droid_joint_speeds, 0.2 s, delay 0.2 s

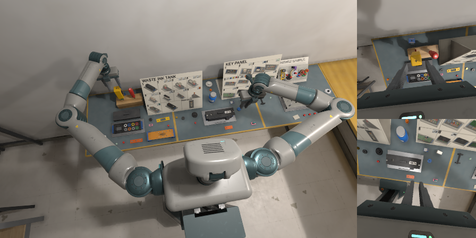R joints 96 73 -96 131 -89 88 -122, 440 -370 261, 0 0 -100, 0 -100 0, 17. L joints 90 47 -88 72 -91 91 -153, 710 413 261, 0 0 -100, 2 -100 0, 60. Torso joints 852. Base. Camera 12 99 1265, 38 -5 -92, -16 -99 -1

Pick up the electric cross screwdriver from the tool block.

[0.00, 0.00, 0.00, 0.00, 0.00, 0.00, 0.00, 0.87, -0.22, -0.02, -0.03, -0.04, -0.08, -0.23, -0.01, 0.53, 0.000, 0.000, 0.000, 0.00]
